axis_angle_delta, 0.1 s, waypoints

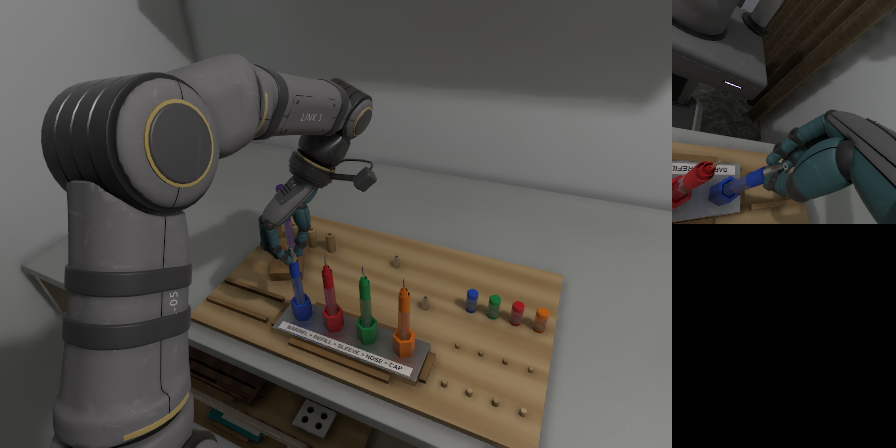R 402 94 958, 0 -1 -100, -78 62 -1, 6, tips 12 30 105, 21 49 106, 6 48 106. Base. Camera 23 -215 1354, 69 42 -59, 46 -89 -9

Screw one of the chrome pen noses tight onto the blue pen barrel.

position: 0.0 -0.1 0.0; rotation: 0.03 0.01 -1.00 19.1; gripper: 0.0; thumb: 0.2 1.0 -0.3; index: -0.1 -0.5 -0.2; middle: -0.1 -0.4 -0.2
base: 0.0 0.1 0.0
